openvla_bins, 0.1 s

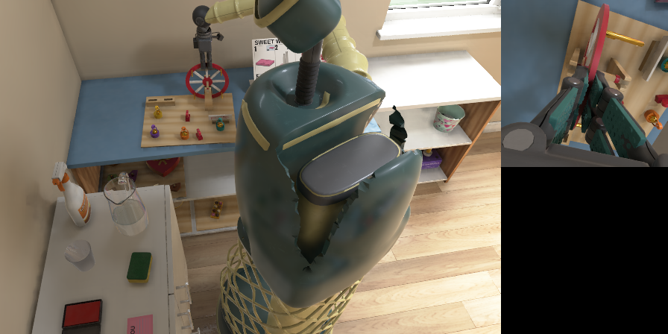R -202 -469 1734, -2 65 76, 10 76 -65, 5. Base. Camera 1230, 3 -65 -76

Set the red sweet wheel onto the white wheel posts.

128 123 122 128 128 128 0 128 128 128
